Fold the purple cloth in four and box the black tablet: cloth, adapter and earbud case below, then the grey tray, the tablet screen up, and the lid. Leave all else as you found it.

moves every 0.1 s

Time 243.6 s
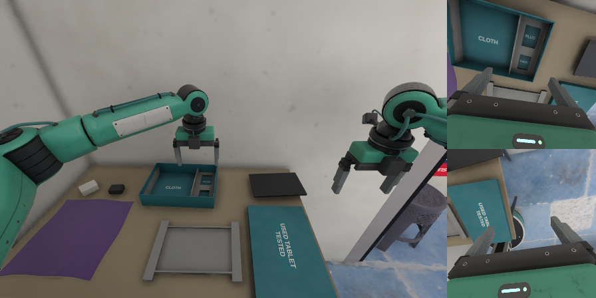C534 R581584330499600501600501499110e650544269 L478597374500600500600500499110e399554324 E500534

R499499499 L499499499
E510508
E533527
E558547
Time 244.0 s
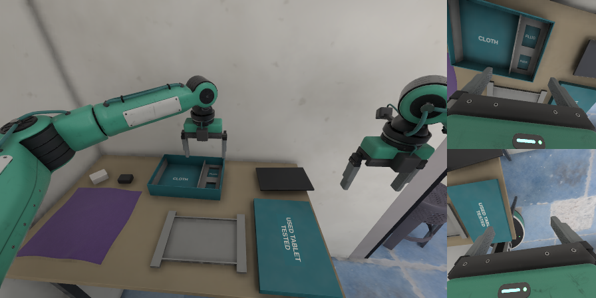C537 R588582324499600501600501492110e653543258 L488596375500600500600500492110e406552332 E504537

E569556
E556546
hold
hold
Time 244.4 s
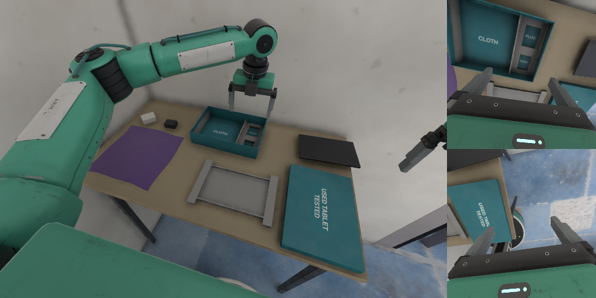C548 R608579304500600501595501470110e656539226 L521592376500600500595500470110e431548351 E517547

hold
hold
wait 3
R499496499 L499497499
R499490499e500491502 L499491499e501492500
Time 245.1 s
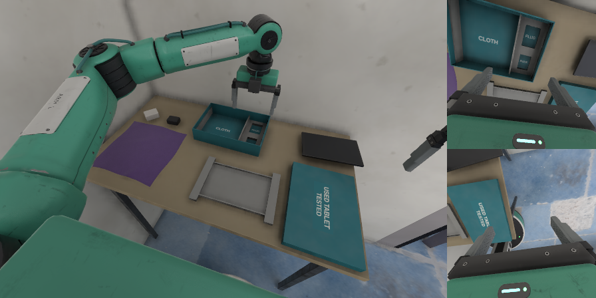C548 R608578303500600501595501469110e656539224 L522591375500600500595500469110e432548352 E517548

R498482499e500482502 L499482499e501483500
R498475499e500477502 L498475499e501478500
R499472499e499477503 L498472499e502477500
R499475500e499478503 L499475500e502479500
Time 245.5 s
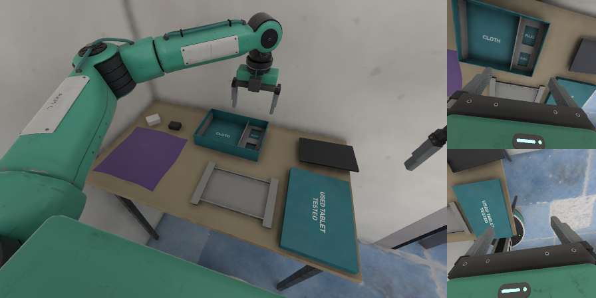C548 R608577303500600501595501469110e656539224 L522590375500600500595500469110e432547352 E517548

R499480500e500481503 L499480499e502482500
R499479499e500480502 L499480499e501481500
R498478499e500479502 L499478499e501480500
R498481499e500480502 L498481499e501482500
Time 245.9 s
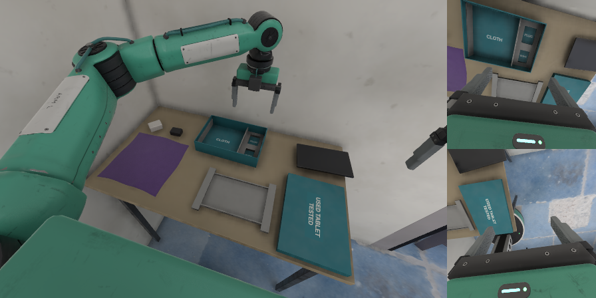C548 R608577303500600501595501469110e655539224 L522590375500600500595500469110e432547352 E517548

R498488499e500484502 L498488499e501487500
L499496500
hold
hold
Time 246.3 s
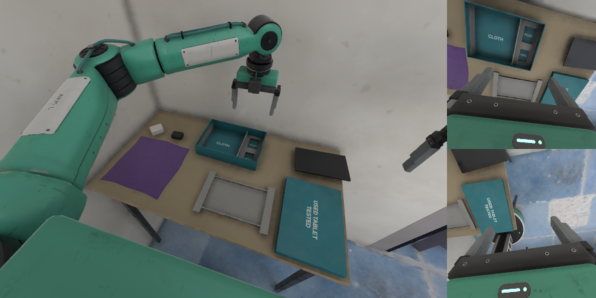C548 R608578303500600501595501469110e656539224 L522592376500600500595500469110e432548352 E517548

hold
hold
B500500502
B500498509
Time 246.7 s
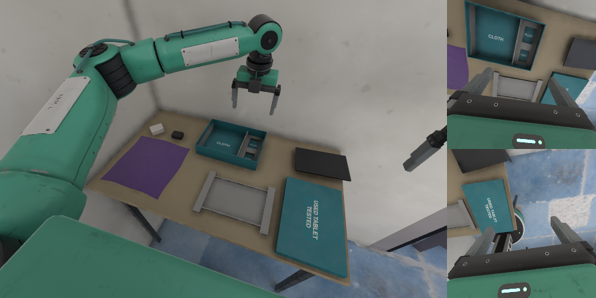C548 R608578303500600501595501469110e655539224 L522592375500600500595500469110e433548352 E517548

B499495519
B499492530
R499499499 B499490540
B499488550
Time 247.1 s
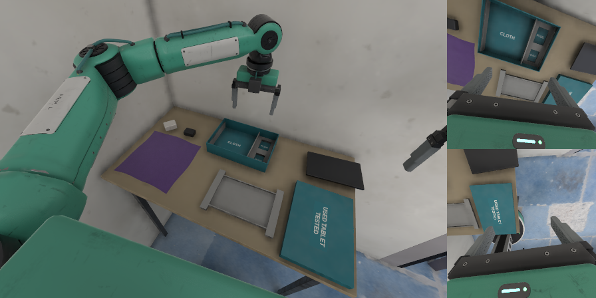C548 R608578303500600501595501469110e655539221 L522592376500600500595500469110e434548353 E517548

B499486558
B499484565
B498483571
B498482575
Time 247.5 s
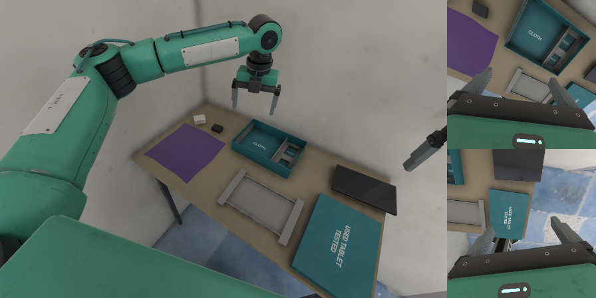C548 R608578303500600501595501469110e655539220 L522592375500600500595500469110e435548354 E517548

B499481578
B499480580
B499480580
B499481577
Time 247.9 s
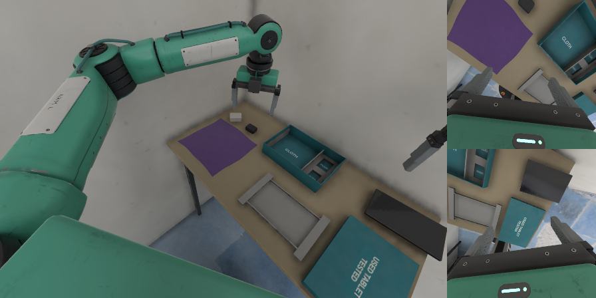C548 R608578303500600501595501469110e655539220 L522592376500600500595500469110e435548354 E517548

B499482574
B498483570
B498484564
B499486557
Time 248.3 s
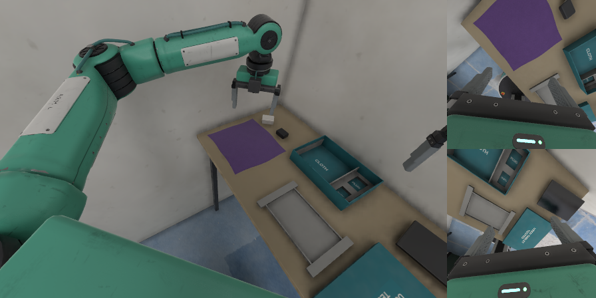C548 R608578303500600501595501469110e655539221 L522592375500600500595500469110e435548354 E517548

B499488548
B499491539
B499493529
B500496518
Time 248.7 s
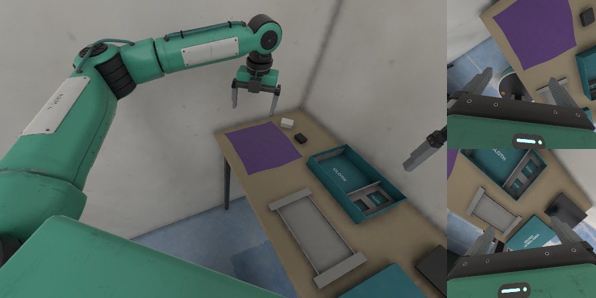C548 R608578303500600501595500469110e655539223 L522592375500600500595500469110e433548352 E517548

B500498508
hold
hold
hold
hold
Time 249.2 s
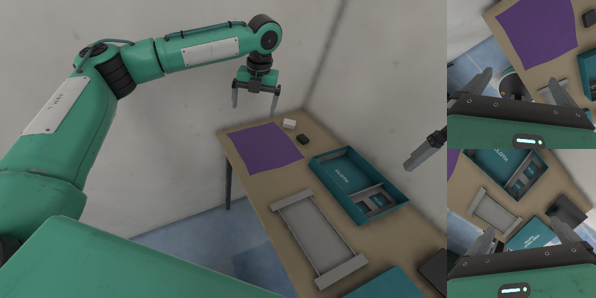C548 R608578303500600501595501469110e656539224 L522592375500600500595500469110e432548352 E517548

R490506508500497500495 L501507507502496500493
R482515518501494500487 L504517517503492500480
R474523527501492500500 L507527527505488500500
R469527532501491500492 L508533533507485500486
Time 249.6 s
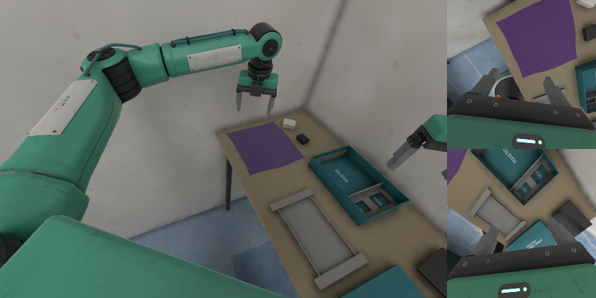C548 R602584310499600501597501477097e654539233 L525598382500600504598501480090e436551352 E517548

R466529534502490500500e488500546 L509535535507483500500
R466529534502489500492e485501547 L509536536507483500487
R466529534502489500500 L510535536508483500500
R466529534502490500492 L510535536508483500487
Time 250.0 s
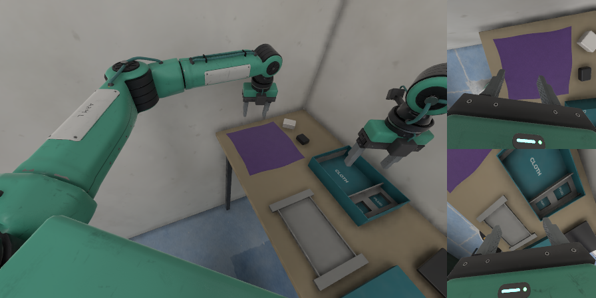C548 R588597325499600503600501492081e648540253 L529614398497599514600503505063e445558352 E517548

R466529534502490500500 L509535536508483500500
R466529534502489500492 L508533534508483500494e535514494
R466529534502489500500e474511542 L507527527507486500500
R467529535503490500492 L505518519505491500500
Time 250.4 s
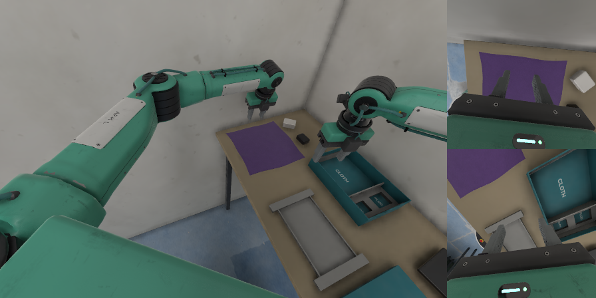C548 R574610340499600504600501508065e638544271 L533628412492597522596501529044e459564350 E517548

R467529535503490500500 L502509509503495499500
R467529534502489500491
R466528534502489500500 L498498500501500500500
R467528533502490500496
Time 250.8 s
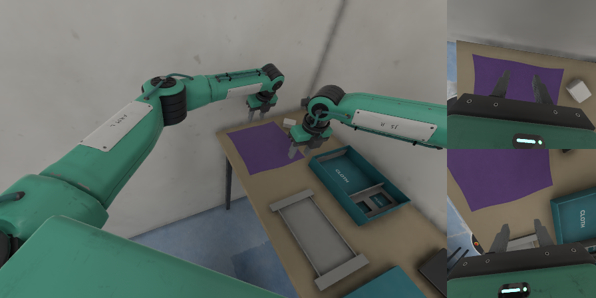C548 R560623356498600506597500523048e626551287 L534631414491597524595500533044e462565349 E517548

R473524528502492500500
R481517521502494500500
R490508511501496500500
R496502503
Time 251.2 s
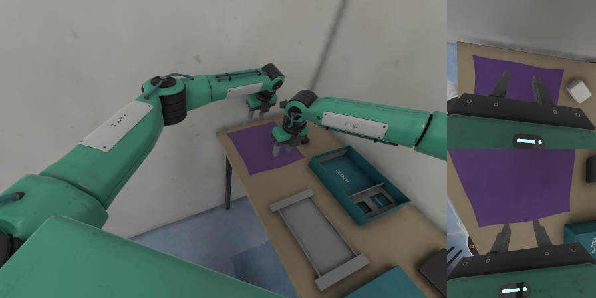C548 R551631365497600508595500533044e616557295 L534631414491597524595500532044e462565349 E517548

hold
hold
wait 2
R500498499 L499499498
R500497498
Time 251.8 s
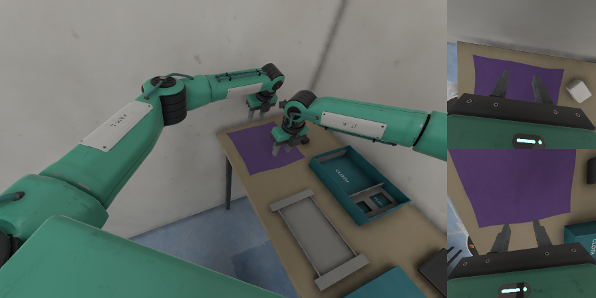C548 R551631365497600508594500533044e616557295 L534631414491597524595500532044e462565349 E517548

L499498498
R499499499
hold
hold
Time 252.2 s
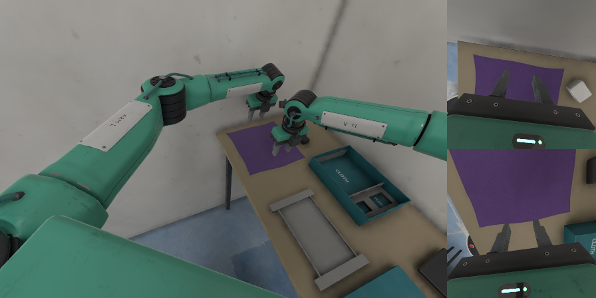C548 R551631365497600508594500533044e616557295 L534630414491597524595500532044e461565349 E517548

R501508500 L501508500
R503518501 L504517500
R505526503 L505525500
R505528503501501500500 L505527501500500499500
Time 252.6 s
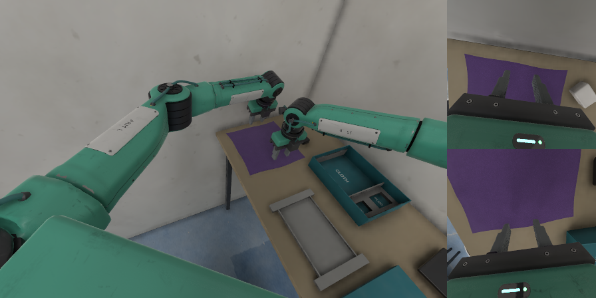C548 R553639366497600508595500533044e615560295 L536639415491597524595500532044e465569348 E517548

R502527501e495514502 L502526500
R500522500e495511502 L500521499
R499514499 L499514498
R499508499 L499509498
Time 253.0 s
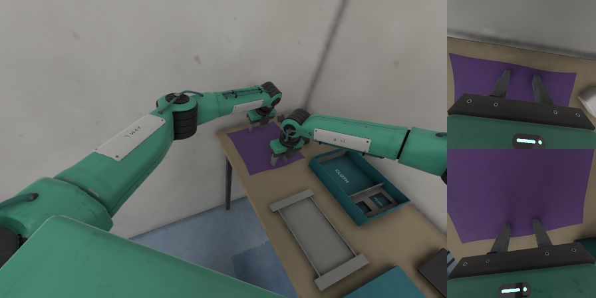C548 R553648367497600508595500532044e614565296 L536648415492597524595500532044e468575346 E517548

R499507499 L499505499
R499509499 L499505499
R499510499 L499503500
hold
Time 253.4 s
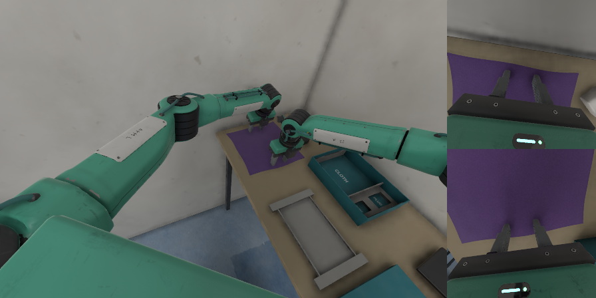C548 R553648368497600509595500532044e614566297 L537649416492597525595499532044e469576346 E517548

hold
R499506499500500500500
R499502499 L500503500
hold
R499501499500499500493 L499503499500500500493
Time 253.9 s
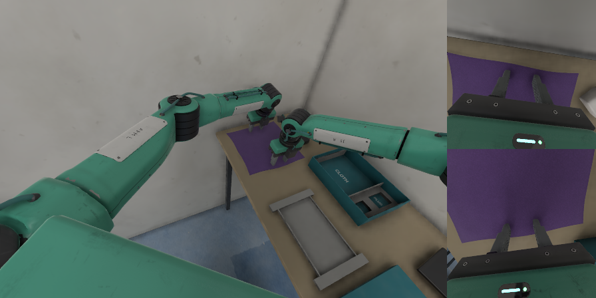C548 R553648367497600508595500532044e614566297 L537649416492597524595500532044e469576346 E517548

hold
R500501499500500500493 L498503499500500500493
hold
R500501499500500500493 L498504499500500500493
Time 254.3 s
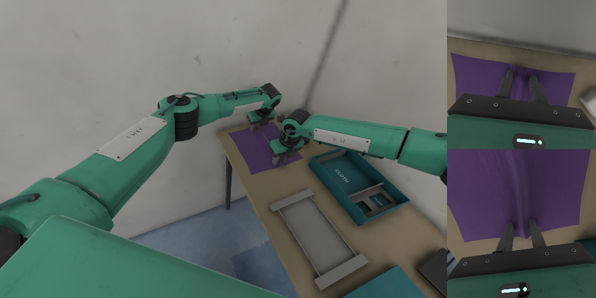C548 R553648367497600508595500532024e614566296 L537649415492597524595499532025e469576346 E517548

hold
R500502499500500500493 L498504499500500501493
hold
R500501499500500500493 L499504499500500500493
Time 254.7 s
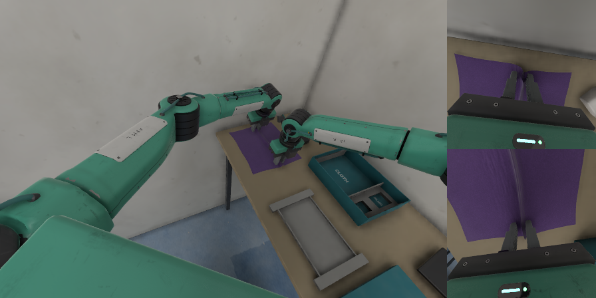C548 R553648367497600508595500532010e614566296 L537649416492597525595500532013e469576346 E517548

hold
R499502499500500500497 L498504499499500500495
hold
R499501498500500500497 L498504499500500501497
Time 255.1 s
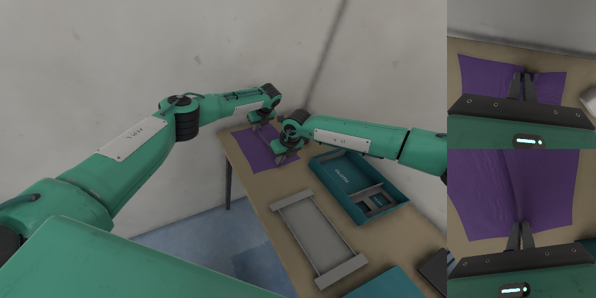C548 R553648367497600509595500532003e614566296 L537649416492597524595500532004e469576346 E517548

hold
L498504499500500500500
R500502499499500500500
hold
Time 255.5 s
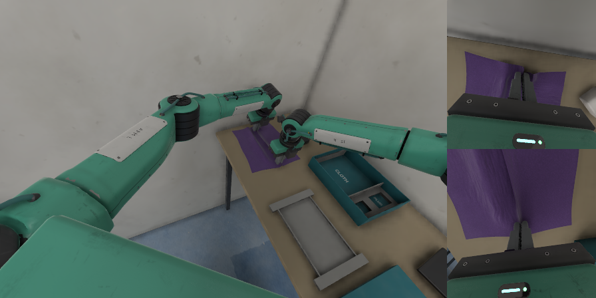C548 R553648367496600508595501532003e614566296 L537649416492597525595500532004e469576346 E517548

R500501499500500500504 L498504499500500500504
R500501499500500500500
hold
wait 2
R500495499 L498497499
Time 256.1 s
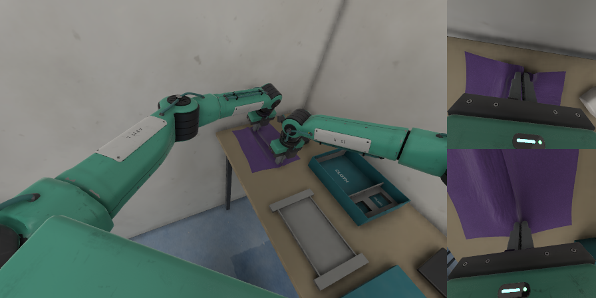C548 R553648367496600509595501532003e615566296 L537649415492596525595500532004e469576346 E517548

R500488499500500499500 L499491500
R503481501500500498500 L503484501500500499504
R508476502501500497500 L507476502501500498500
R514469503501500497500 L512468504501500497500
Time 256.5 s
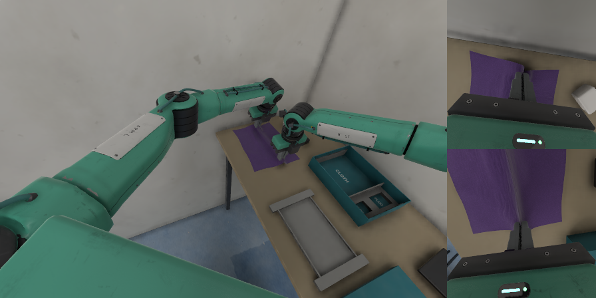C548 R555641367499600509595498532003e616561295 L538642416493597525595498532003e469573346 E517548

R518463504501500496500 L517462505501500496500e519482497
R520461506501500496500 L520460506502500496500e521480495
R520461506501500495500 L520460507503500496500e522482493
R520461506501500495500 L519461506502500495500e524484493
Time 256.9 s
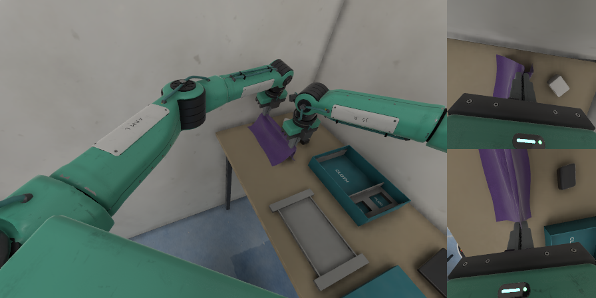C548 R563625370504599511594492532003e618552293 L547626419499596526594492532003e475564345 E517548

R519462506502500495500 L517462506502500495500
R515469505501500496500 L514469504502500496500
R511477503501500497500 L510477503
R506488501 L505487501501500499500
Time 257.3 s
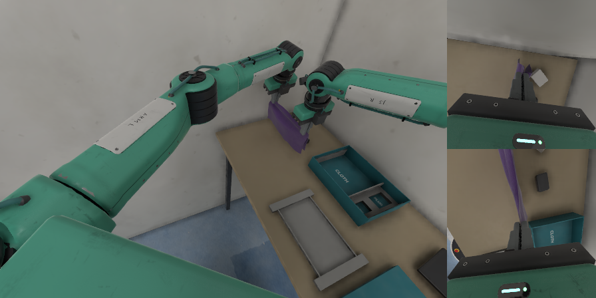C548 R570612372510599513594486532003e620545291 L554613421504596528594487532003e482558342 E517548

R500496499 L499496499501500499500
R491505497501500497500 L490506497502500497500
R483512494502500494500 L482513495502499494500
R478517492502500491500 L476518492503499492500
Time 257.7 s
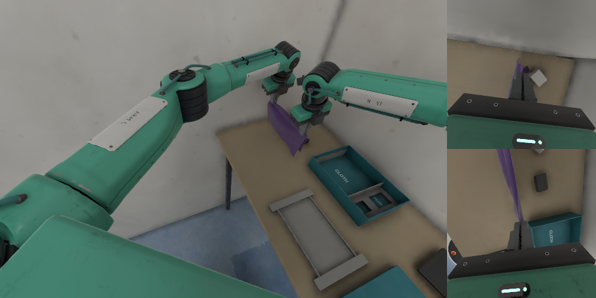C548 R567613372514598515593482532003e618545293 L551615420508595530593482532003e472560346 E517548

R476519491503500490500 L475520491503500490500
R476520490503500490500 L475521490503500490500e448516510
R476520490503500491500 L476520490503500490500e452515506
R476519490503500491500 L476520489503500491500e454516502
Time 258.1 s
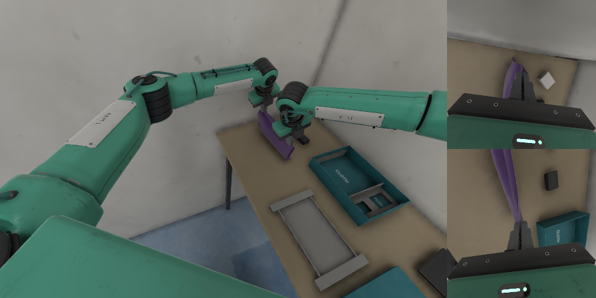C548 R558622368528594519589468531003e610546299 L542623417521591534589468531003e449566351 E517548

R476519490504500491500 L475520490503500491500e455517499
R475517490503500492500e470505516 L474519490503500491500
R474517490502500493500 L474518490503500492500
R474515490502500493500 L474517489503500493500
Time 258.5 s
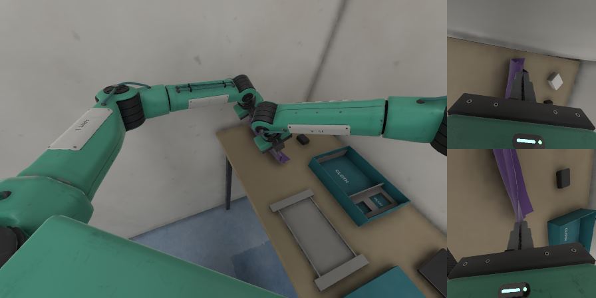C548 R547631365539589523585455529003e598548305 L531632413533586538584455529003e430572350 E517548

R474516489503500493500 L474516489502500494500
R474515489503500494500 L474515489502500494500
R474515490502500494500 L474515489502500494500
R475515490502500494500 L474515490503500493500
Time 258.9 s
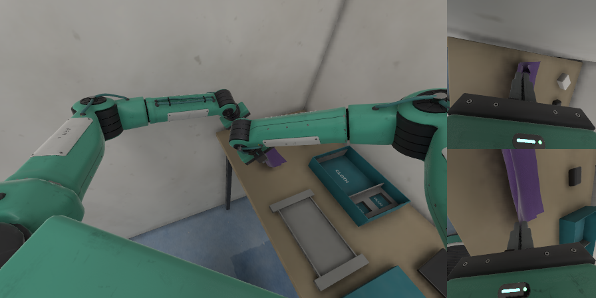C548 R536638361548584525580446527003e585552310 L520639409540582541580447528003e414578346 E517548

R475514490502500494500 L475514490503500493500
R477512491502500494500 L478513490502500494500
R482510492502500495518 L483511492501500496518
R490506495 L491506495501500498500
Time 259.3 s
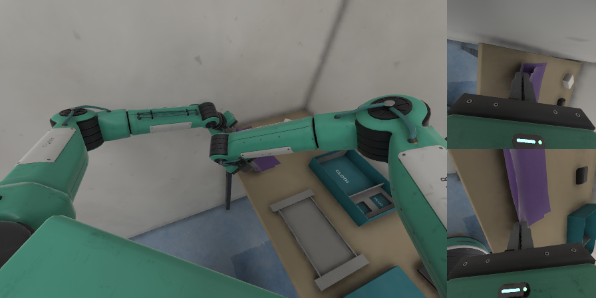C548 R526644357555579528575439526006e573557313 L510645406547577543575439526008e403583341 E517548

hold
hold
L501499499
hold
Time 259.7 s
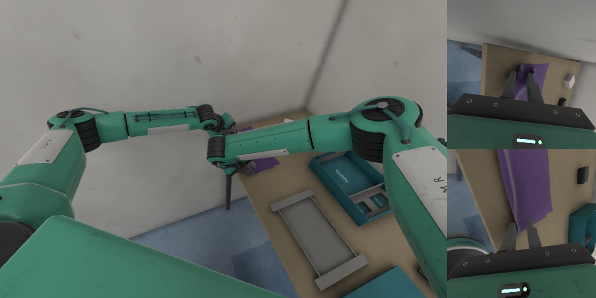C548 R525644357555579528575439525021e572558313 L509646405548576544574438526021e401583340 E517548

L500499499500500500497
L500499499500500500509
hold
hold
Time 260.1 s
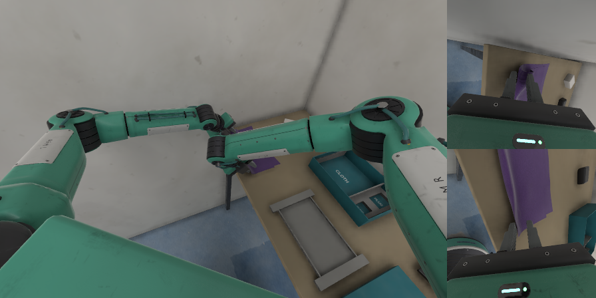C548 R525644357555579528575439525021e572558313 L509646406548576544574438526020e401583340 E517548

hold
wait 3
R502499498 L502498499e504497503
hold
R501499499
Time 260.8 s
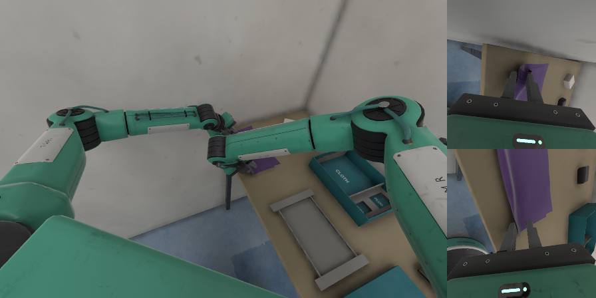C548 R525644357555579528575439525021e572557313 L510645406548576544574438526020e401582341 E517548

hold
hold
R494493496499500503511 L494493496499500502511
R488486494498500505524 L488487494498500505524
R485481494498500506500 L486483493498500507500
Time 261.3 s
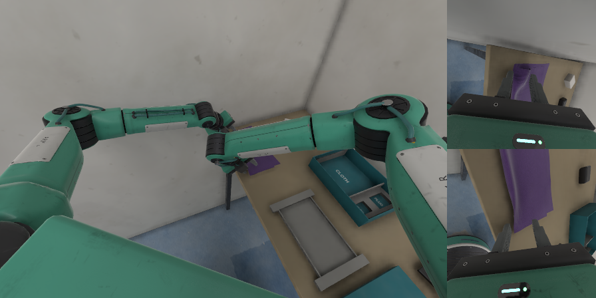C548 R523642356552581527577442526045e572556313 L507643405545578543576441527042e400580341 E517548

R488479494498500506500 L486480493498500507500
R499471497499501505500 L489473494
R511466501499504503500 L492467495500502502500
R517475504499512506500 L496475494501510504500e495483501
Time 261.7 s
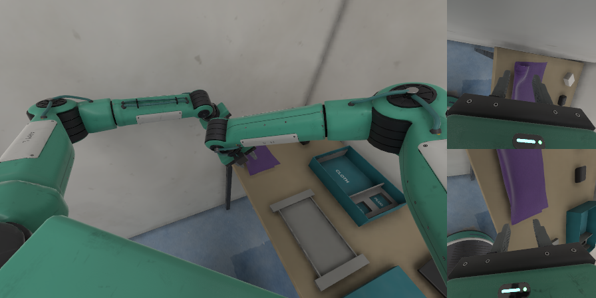C548 R521630355547585524581448526045e577550312 L502632403541582541580447527044e396574340 E517548

R520490508498522510500 L499488493503519507500
R522499514497528513500 L503497491504525510500
R523501518496530515500 L507499488504528511500
R522502519496530515500 L510499486505530511500
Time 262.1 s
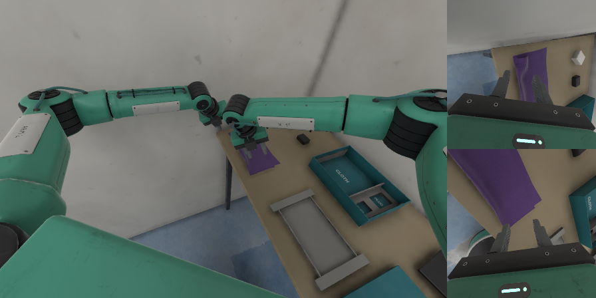C548 R530628361536593504593465494045e587553310 L503629399542585531590458495044e396569341 E517548

R521501520497531514500 L511500485505531511500
R518501521497531514500 L512500485505530511500e516494508
R516501522497530515500 L513500485505530511500e519493509
R514501523497530515500 L515501485505530511500e521495509
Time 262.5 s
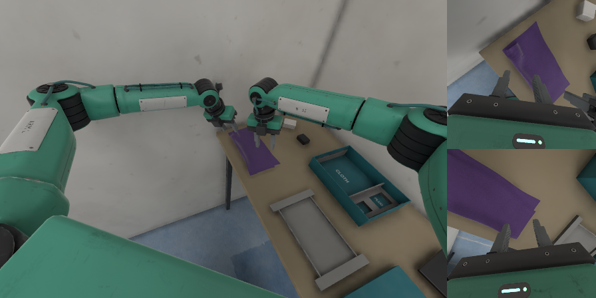C548 R538628371512598488587483453045e592560308 L507630393539590519584474452044e401566344 E517548

R512500524497531515500 L517500485505530511500e523497509
R509500525497531514500 L518500485505530511500e527496510
R508500525497530514500 L519500485505529511500e530496510
R504499524497527513500 L519500487504526510500e530495509
